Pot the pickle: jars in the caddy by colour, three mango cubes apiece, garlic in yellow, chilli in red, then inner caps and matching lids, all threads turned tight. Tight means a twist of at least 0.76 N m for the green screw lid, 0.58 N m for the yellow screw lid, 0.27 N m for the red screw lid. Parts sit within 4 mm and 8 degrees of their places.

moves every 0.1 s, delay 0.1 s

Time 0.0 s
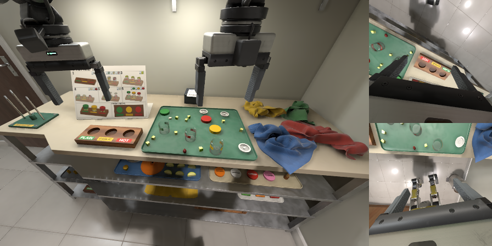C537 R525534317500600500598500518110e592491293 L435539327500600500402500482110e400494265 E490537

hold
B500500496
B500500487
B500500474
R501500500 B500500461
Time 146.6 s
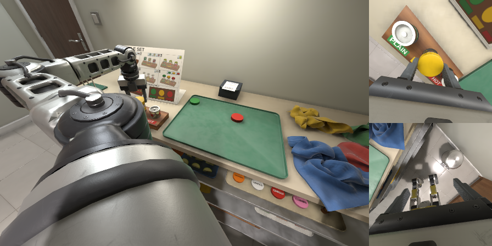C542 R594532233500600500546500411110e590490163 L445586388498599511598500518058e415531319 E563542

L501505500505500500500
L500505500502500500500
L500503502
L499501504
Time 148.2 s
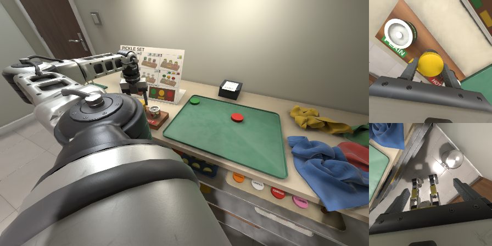C542 R594532233500600500546500411110e590490162 L445591389500600500598500518058e417531322 E563542

hold
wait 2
L500503500500522500500e500502500
L500506500500543500500
L500507500500552500500e501503501
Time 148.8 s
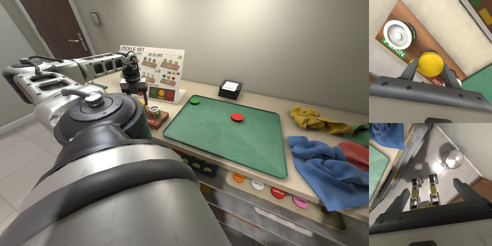C542 R594532233500600500546500411110e590490163 L445591389500600500600500507058e417531322 E563542

L500509500500554500500e500504500
L500509500500554500500e500500501
L500509500500554500500e500501500
L500509500500554500500e499502498
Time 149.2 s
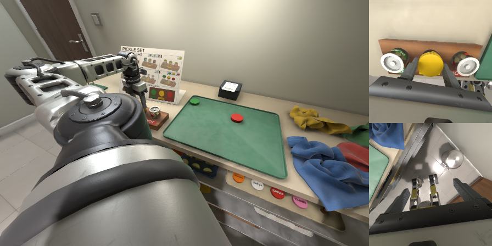C542 R594532233500600500546500411110e590490163 L445592389500600501576501436058e417532323 E563542

L500509500500554500500e499500499
L500509500500554500500e500501500
L500509500500554500500e500503500
L500509500500554500500e499500499
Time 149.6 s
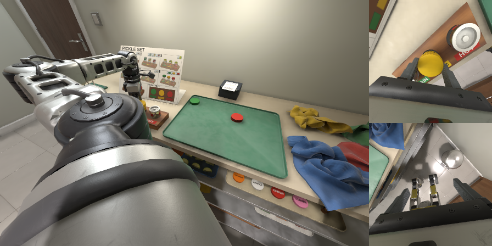C542 R594532233500600500546500411110e590490163 L444591389500600501509501400058e417531323 E563542

L500509500500553500500
L500509500500553500500e500501500
L500509500499554500500e500504499
L500509500500554500500e500504500
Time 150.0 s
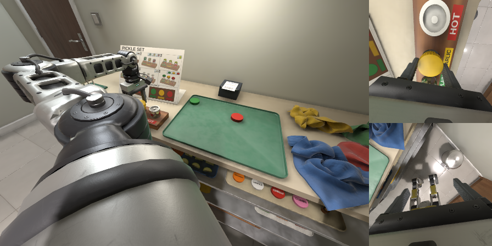C542 R594532233500600500546500411110e590490163 L444591389500600501437500423058e417531323 E563542

L500508500500554500500e499499499
L500509500500554500500
L500509500500550500500e500502499
L500508500500532500500
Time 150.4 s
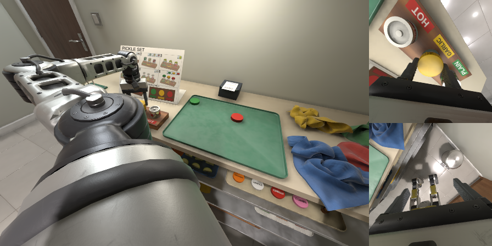C542 R594532233500600500546500411110e590490163 L444592389500600500400500490058e417530323 E563542

L499508500500513500500
hold
hold
hold
